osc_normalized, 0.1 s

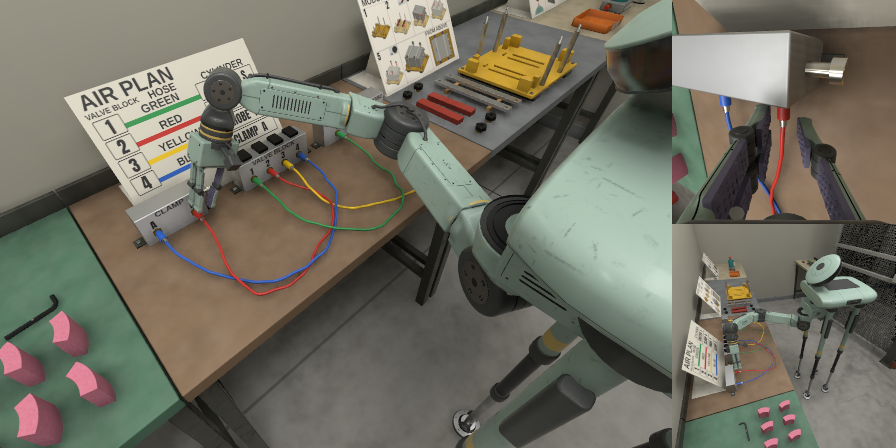R 791 237 69, 1 46 -89, 3 -89 -46, 24. Base. Camera 167 397 608, 51 -44 -74, -68 -74 -2

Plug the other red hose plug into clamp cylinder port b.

[0.005, -0.062, 0.129, 0.033, -0.079, -0.022, 0.59, 0.000, 0.000, 0.000]
